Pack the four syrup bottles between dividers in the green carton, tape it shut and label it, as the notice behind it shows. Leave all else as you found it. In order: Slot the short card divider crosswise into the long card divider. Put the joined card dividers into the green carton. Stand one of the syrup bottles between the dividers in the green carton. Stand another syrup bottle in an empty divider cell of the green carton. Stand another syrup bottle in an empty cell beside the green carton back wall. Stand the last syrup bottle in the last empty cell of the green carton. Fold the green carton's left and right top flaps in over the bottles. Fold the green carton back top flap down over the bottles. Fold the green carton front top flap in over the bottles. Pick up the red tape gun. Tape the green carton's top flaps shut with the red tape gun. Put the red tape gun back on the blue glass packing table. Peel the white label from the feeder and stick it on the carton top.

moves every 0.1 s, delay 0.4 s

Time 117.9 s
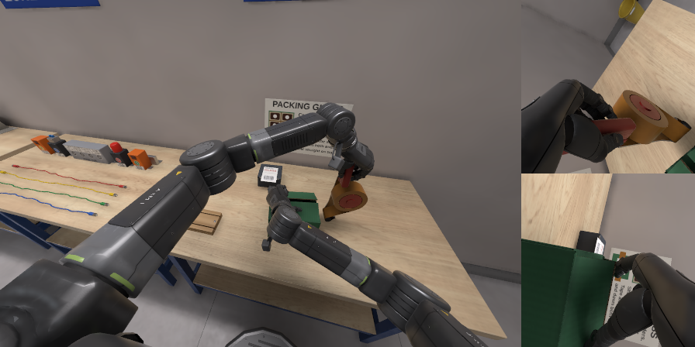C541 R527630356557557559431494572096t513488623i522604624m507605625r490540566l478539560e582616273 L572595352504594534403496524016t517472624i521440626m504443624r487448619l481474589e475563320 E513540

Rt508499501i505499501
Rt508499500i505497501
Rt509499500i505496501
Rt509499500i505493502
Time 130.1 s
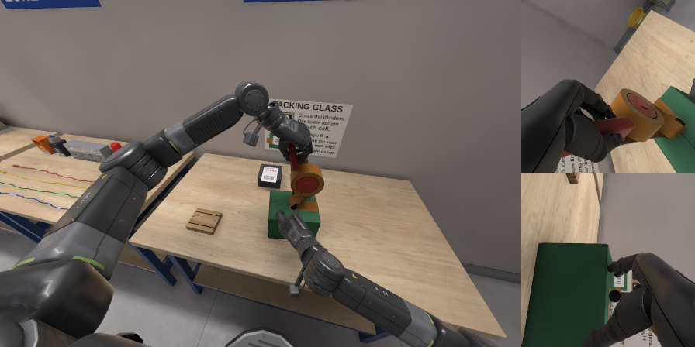C541 R533636334535561571421478558096t515488623i523606624m507606625r490540566l478539560e604621250 L528581356515594531403508524016t517471624i520439626m504441624r487448618l481475588e432566323 E513540

Ri505497501 L475508502499500496500
Ri505496501 L474508503499500496500
Ri505494502 L474508503499500496500
Ri505493502 L474509503500500496500
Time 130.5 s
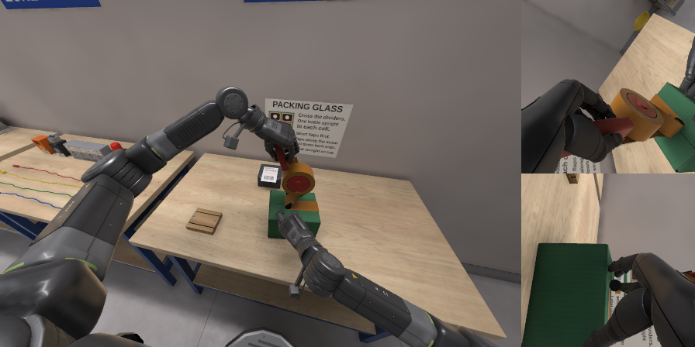C541 R533636334535561571421478558096t515488623i524606624m507606625r490540566l478539560e604621250 L519582357521593530404514524016t517471624i520438626m504441624r487448618l481475588e423570319 E513540

Ri505493502 L475509502500501496500
Ri504492502 L475509502499501497500
Ri504491502 L475509502499500497500
Ri504490502 L475509502499500497500
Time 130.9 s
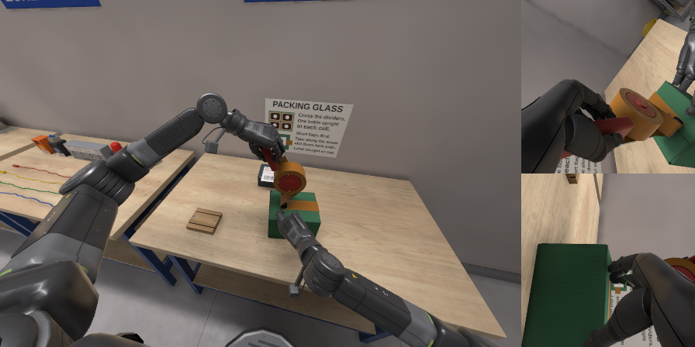C541 R533636334535561571421478558096t515488623i524605624m507606625r490540566l478539560e604621250 L510583358529591530405523523016t517471624i520438626m504441624r487448618l481475588e413573315 E513540

R501504499i504489503 L476509502499500497500
Ri504488503 L476509503499500497500
Ri504487503 L476508503500500496500e484503486
Ri504489502 L477508502499501494500
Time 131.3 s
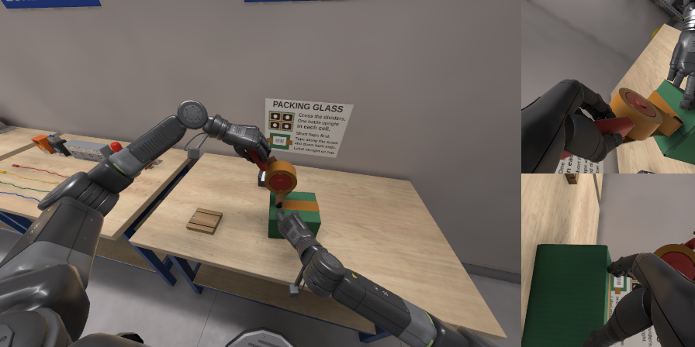C541 R533636334535561571421478557096t515488623i523604625m507606625r490540566l478539560e604621250 L500585359537588529408531523016t517470624i520438626m504441624r487448618l481475588e405578309 E513540

L478507501499501491500
L479507502499500488500
L479506502499500488500
Ri504489503 L480505502499500488500
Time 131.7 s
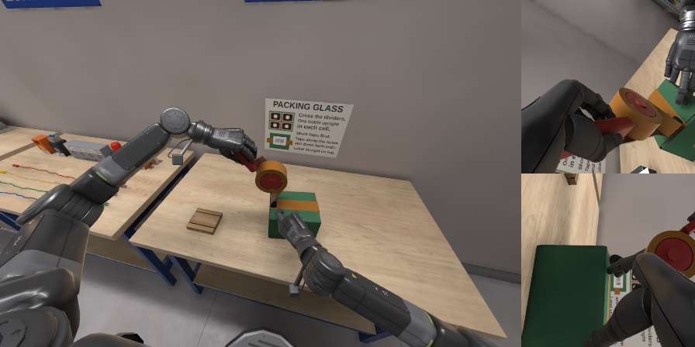C541 R533636334535561572421478557096t515488623i523602625m507606625r490540566l478539560e604621250 L491587360545584528411540523016t517470624i520438626m504441624r487448618l481475588e399581302 E513540

L480507501499500490500
Ri504490502 L479510501499500491500
L479510501499500491500
Ri504491502 L482513501499500491500e496509489
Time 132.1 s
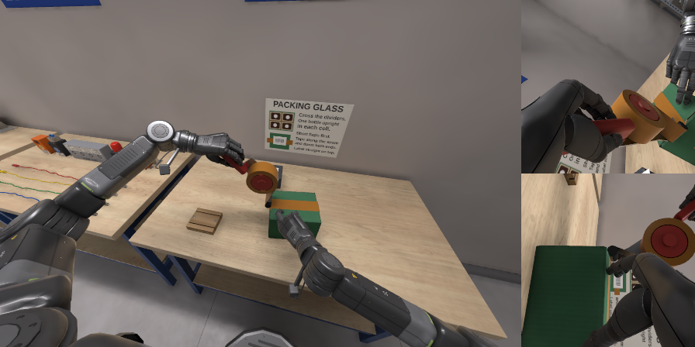C541 R533635334535561572421478557096t515488623i523601625m507606625r490540566l478539560e604621249 L482590360558577527419554523016t516472624i520440626m504442624r487448619l481475588e394585295 E513540

L484516501499500491500
L487517501499500491500
L488518501499500492500e507523493
L488518501499500492500e511527493
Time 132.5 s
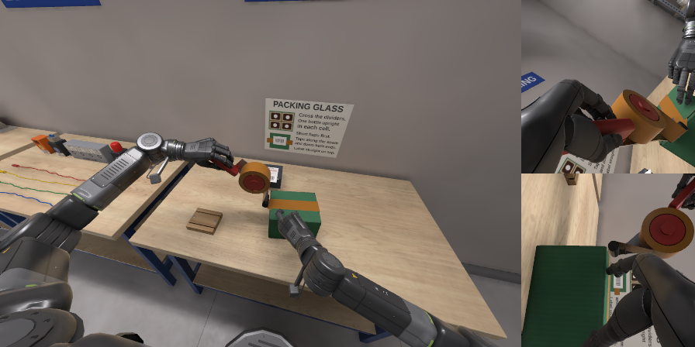C541 R533635334535561572421478557096t515488623i523601626m507606625r490540566l478539560e604621249 L474594361567569526426564522016t516472624i520440626m504442624r487448619l481475588e391589290 E513540

L489517500499500493500e512526494
Ri504491502 L493510500500500495500e507515496
hold
Ri505492501
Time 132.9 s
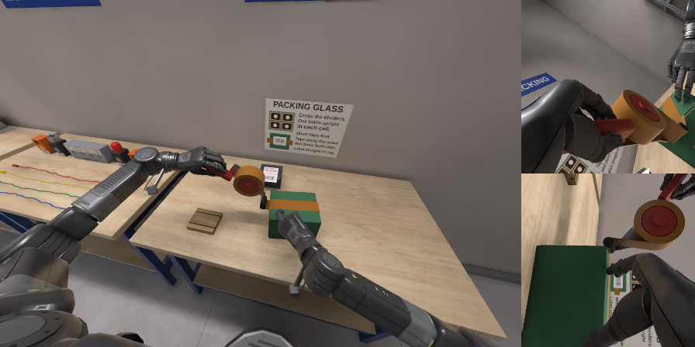C541 R533636334535561572421478557096t515488623i523601626m507606625r490540566l478539560e605621249 L468601362575562526434572521016t516472624i520440626m504442624r487448619l481475588e391595286 E513540

hold
Ri505493501
Ri504492502 L501498499500500498500
Ri504490503 L502498499
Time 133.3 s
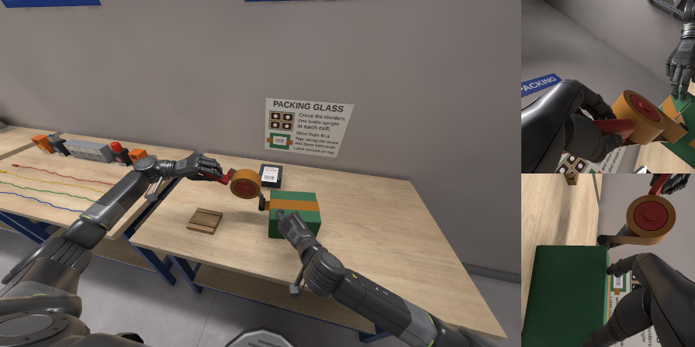C541 R533635334535561572421478557096t515488623i523601626m507606625r490540566l478539560e605621249 L465606362578557525438576521016t516472624i520440626m504442624r487448619l481474588e394602285 E513540

Ri504489503 L507499498498500496500e507509500
L512501498496500494500e513516500
Ri504490502 L513502498496500488500e520525498
Ri504491502 L509502499498500485500e523529496
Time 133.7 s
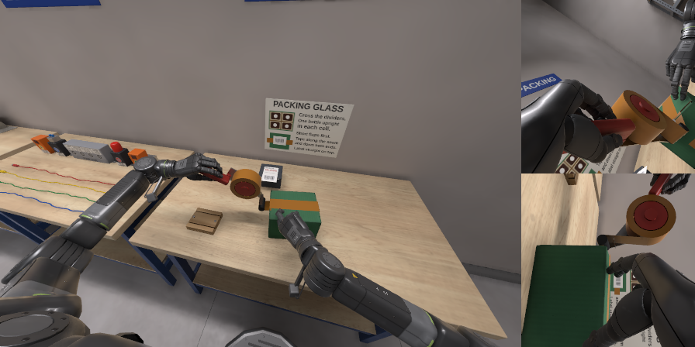C541 R533635334535561572421478557096t515488623i524602625m507606625r490540566l478539560e604621249 L465606362578557525438576521016t516472624i520440626m504442624r487448619l481474588e394602285 E513540

Ri504492501 L505501499499500488500e518522497
Li500523488
Ri504493501 Lm500503498l506501497
Lt501457481i500521489
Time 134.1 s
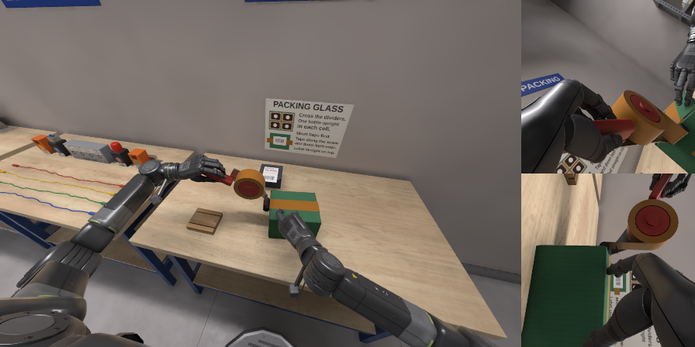C541 R533636334535561572421478557096t515488623i523601626m507606625r490540566l478539560e605621249 L468606362582552523444581518016t516473624i520442625m504442624r487448619l480474588e399607284 E513540

Ri504491502 Lr501505498
Ri504490502 L505501498498499496500r501505497
L506506498496496497500
L507510498495496499500
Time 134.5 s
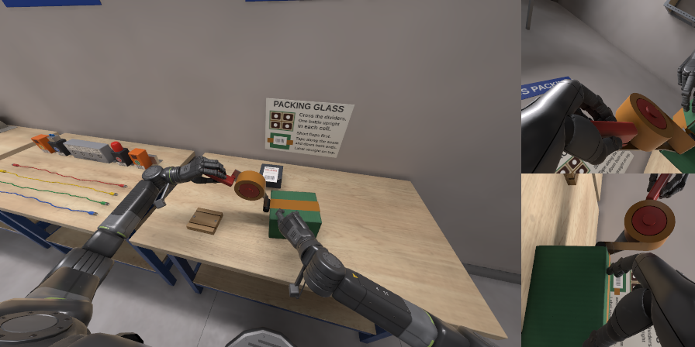C541 R533635334535560572421478557096t515488623i523601625m507606625r490540566l478539560e605621249 L469607362586546523450585517016t514475624i519444625m504444624r487447619l479474589e402611284 E513540

L508511498497498499500
L508512498499500500500
L508512498500500500500
L508509498
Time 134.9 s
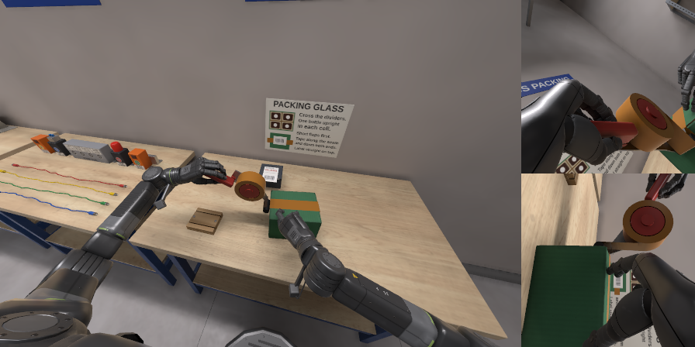C541 R533635334535561572421478557096t515488623i523601625m507606625r490540566l478539560e605621249 L469608362585547524449585514016t514475624i520444624m504444623r487448619l479474589e402612282 E513540

L506504498500501498500
hold
hold
hold
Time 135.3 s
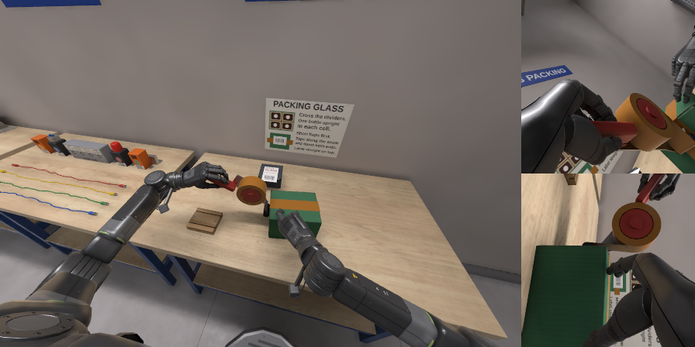C541 R533635334535561572421478557096t515488623i523601625m507606625r490540566l478539560e605621249 L471613361582551525445583510016t514475624i520444625m504444623r487448619l479474589e402613281 E513540

L508493498500501499500
L513489497500501503500
L516486497501501505500
L516486497501501505500
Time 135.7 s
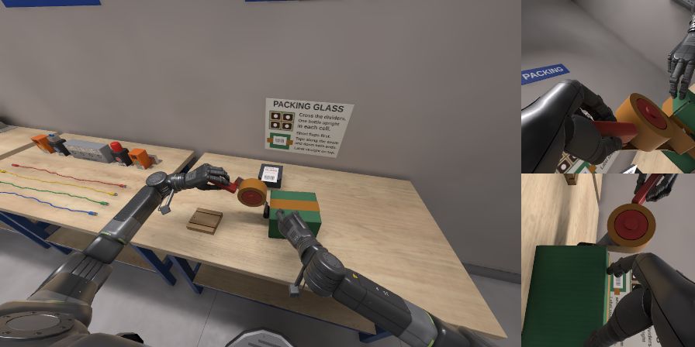C541 R533635334535561572421478557096t515488623i523601625m507606625r490540566l478539560e605621249 L471615361581552526444582511016t514475624i520444625m504444623r487448619l479474589e402613281 E513540

L515485498500500505500
L515485498500500505500
L515486497501501505500
L514487497501501505500e496487508
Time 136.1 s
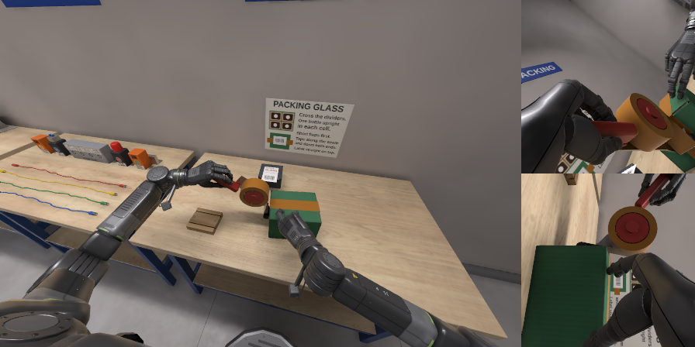C541 R533635334535561572421478557096t515488623i523601625m507606625r490540566l478539560e605621249 L475612361577559526437577512016t514475624i520444624m504444623r487448619l479474589e401611282 E513540

L514488497501500505500e497487508
L514489498500500505500e499489508
L514490498500500505500e501492509
L513490498501500505500e501492509
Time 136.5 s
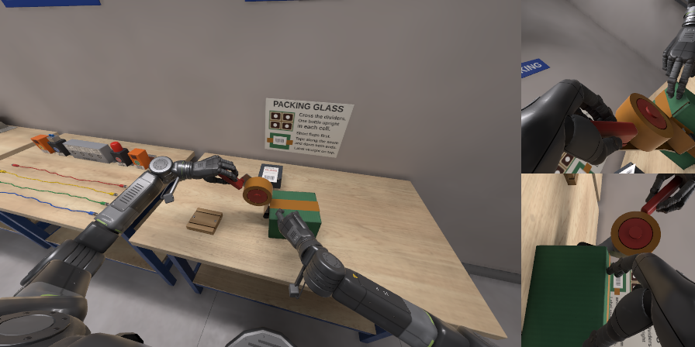C541 R533635334535561572421478557096t515488623i523601625m507606625r490540566l478539560e605621249 L479608361569567526429569512016t514475624i520444625m504444623r487448619l479474589e399606285 E513540

L514490497501500505500e502492510
L513490498501501505500e503492510
L509493498e503496506
L505496499500500500500e502500502
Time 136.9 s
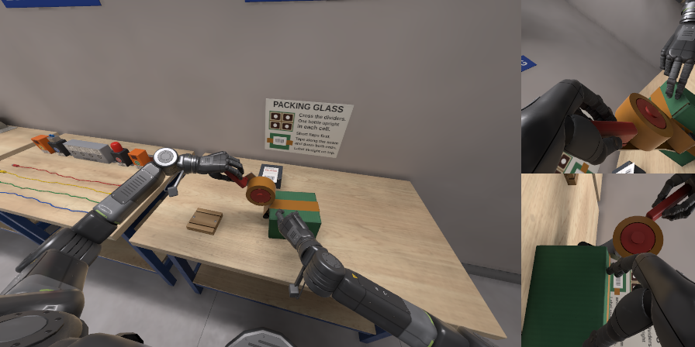C541 R533635334535560572421478557096t515488623i523601625m507606625r490540566l478539560e605621249 L483605360561574527421561512016t514475624i520444625m504443623r487447619l479474589e397600289 E513540

Le501502499
hold
hold
R502494490 L489495500
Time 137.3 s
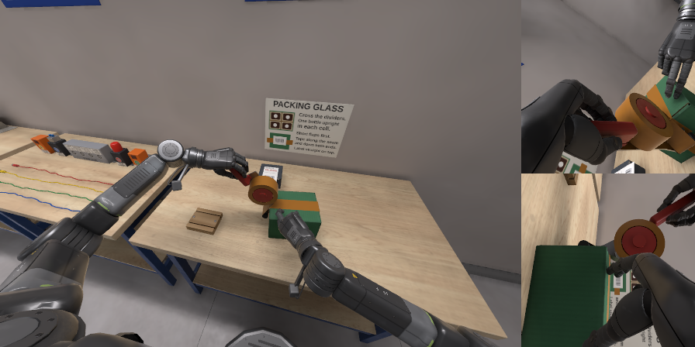C541 R533635334535561572421478557096t515488623i523601625m507606625r490540566l478539560e605621249 L487602360555579527417554513016t514475624i520444625m504443623r487447619l479474589e397596293 E513540

R503482482 L477492502499500497500
R510470479495500501500i502491502 L467492508496496495500
R520464482492499505500i499506499e525477504 L466496511492491494500
R535465487488499509500i497513498 L466501517487486493500
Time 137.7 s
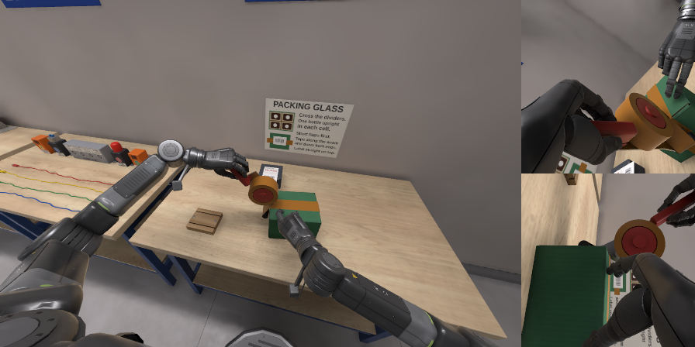C541 R533635333535561572421478557096t515488623i524601625m507606625r490540566l478539560e605621249 L487602360555579527416553513016t514475624i520444625m504443623r487447619l479474589e398596293 E513540

R546469492485498511500i497513497 L470505520484484492500
R551470496483498513500i498508498 L472507522483482491500
R551471497483498513500 L473507522483482491500
R550472496483499513500 L472507522483481491500
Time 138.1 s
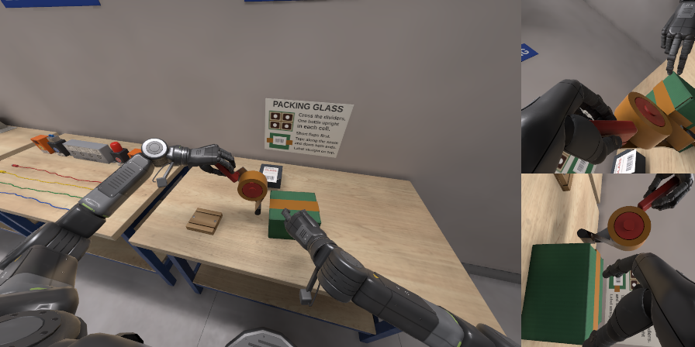C541 R538624326532568567421480558096t515488623i526595627m507606625r490540566l478539560e610617250 L474601363557578526419559502016t514474624i520443625m504443624r487447619l479474589e394595289 E513540

R547473496484499513500 L472507521483482490500e494495495
R539476496487499512500 L472507520484482491500e494494496
R529482497490499509500 L472507521484482491500
R516491497494499505500 L472507521483481491500
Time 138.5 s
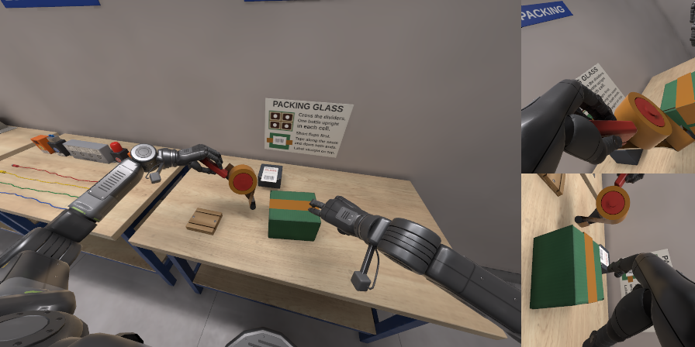C541 R557614324518585550423480561096t515488623i524606624m507606625r490540566l478539560e628598243 L462604372560577522430564468016t514474624i520443625m504443624r487447619l479474589e390595285 E513540

L472507521483481491500
L471507521483482491500
L471507522483482491500
L472506521484482491500
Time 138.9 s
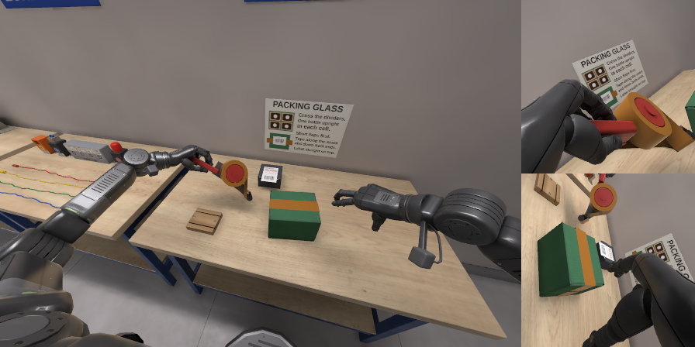C541 R571606323504594535425480563096t515488623i524606624m507606625r490540566l478539560e636583235 L450608381564574520450560438016t514474624i520443625m504443624r487447619l479474589e389593284 E513540

L472506521484481491500
L472507521483481490500
L472507521483481490500
L473506521483482491500
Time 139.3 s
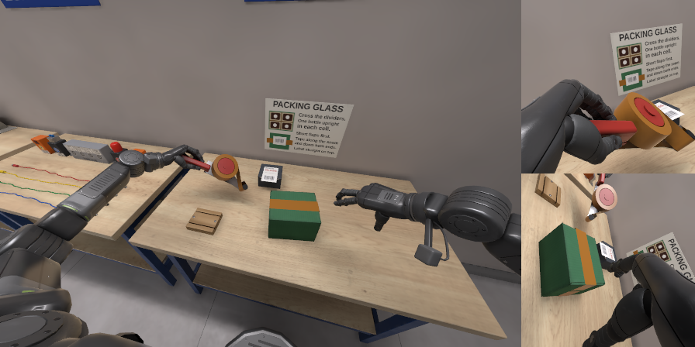C541 R571606323504594534425480563096t515488623i524606624m507606625r490540566l478539560e637583234 L439612390568571519475546415016t514473624i519442625m504443624r487447619l479474589e388591285 E513540

R501499499 L474506520484482491500
L476505518485483492500
L479504515488485493500e506490512
L487500508493491495500
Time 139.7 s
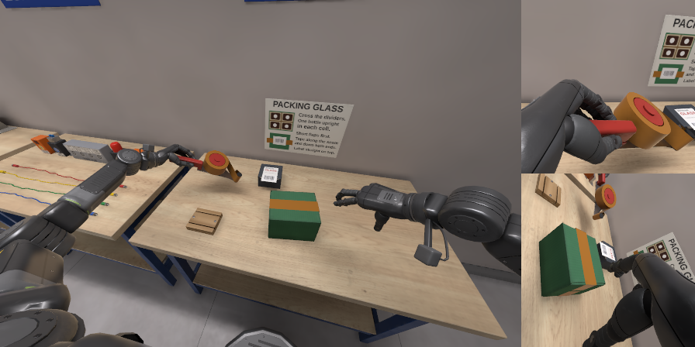C541 R571606323504594534425480563096t515488623i524606624m507606625r490540566l478539560e637583234 L427616399571567520503526403016t515473624i519442625m504442624r487447619l479474589e389589288 E513540

hold
hold
hold
L501497499
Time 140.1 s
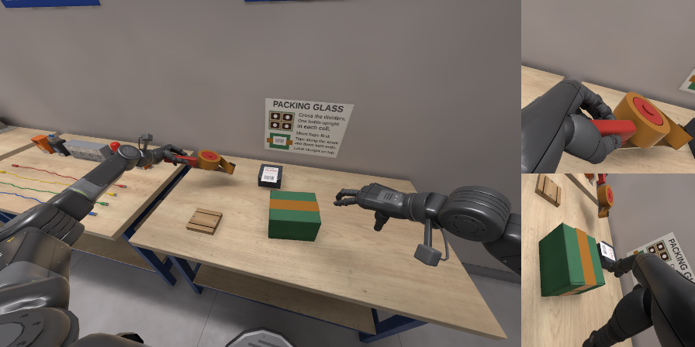C541 R571606323504594534425480563096t515488623i524606624m507606625r490540566l478539560e637583234 L418619406573564523526505404016t515473624i519441625m504442624r487447619l479474589e392585293 E513540

hold
hold
hold
hold
R502499498 L502496498
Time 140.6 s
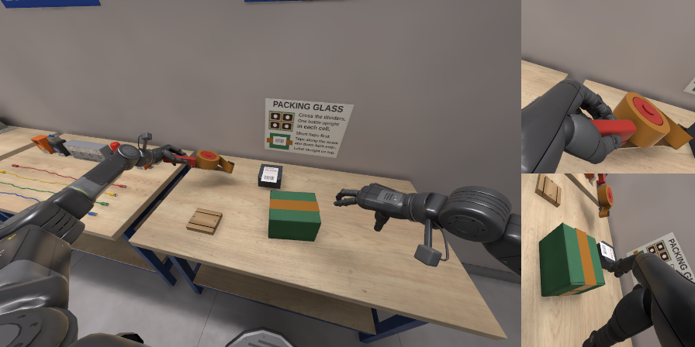C541 R571606323504594534425480563096t515488623i524606624m507606625r490540566l478539560e637583234 L417619407573564523527503404016t515472624i519441625m504442624r487447619l479474589e392584294 E513540

hold
L502497499
hold
hold
hold
